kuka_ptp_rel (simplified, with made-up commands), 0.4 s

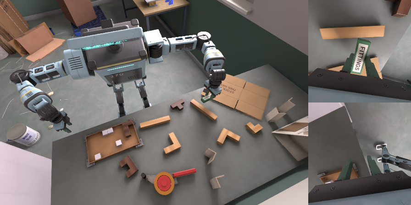R joints -17 94 40 125 89 -85 128, 372 -422 902, 0 -1 -100, -100 0 0, 44. L joints 112 91 -89 104 -91 85 -65, 396 545 890, 0 0 -100, -98 -21 0, 34. Torso joints 395. Base. Camera 903 67 1731, -56 9 -82, 25 97 -6

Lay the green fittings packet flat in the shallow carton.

R: PTP_REL {A1 -0.01, A2 -0.02, A3 0.00, A4 -0.03, A5 0.00, A6 0.01, A7 -0.05}
L: GRIP(27.1)
SET_base({forward 4.3, left -58.9, turn_left -0.89})
